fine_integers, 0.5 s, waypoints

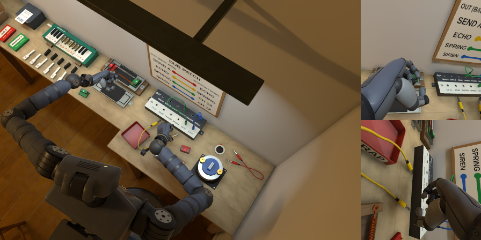R 516 -5 62, 43 -37 -82, 66 75 0, 13, tips 18 27 107, 18 66 108, 7 43 74, -10 40 66, -22 40 59. L 553 338 201, 12 -72 -68, -99 -17 0, 13, tips 18 -27 106, 17 -67 107, 7 -43 74, -10 -40 66, -21 -39 60. Base. Camera 53 -301 1647, 32 17 -93, 51 -86 2
51592,-454,6185,9035,24003,-2792,1309,1752,2683,10664,1758,6644,10778,663,4340,7409,-967,4027,6551,-2193,3962,5872,55324,33791,20119,18983,-16016,8225,1253,1770,-2743,10629,1744,-6667,10728,658,-4324,7374,-973,-4039,6599,-2106,-3933,5956,0,0,0

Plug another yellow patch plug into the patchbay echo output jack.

51629,-911,7533,9523,24016,-2864,1308,1747,2689,10657,1760,6649,10773,664,4333,7374,-967,4029,6595,-2136,3913,5925,55317,33407,19960,18827,-16463,8209,1294,1709,-2686,10599,1702,-6712,10721,658,-4342,7350,-977,-4044,6587,-2079,-3935,5956,-2,0,-4
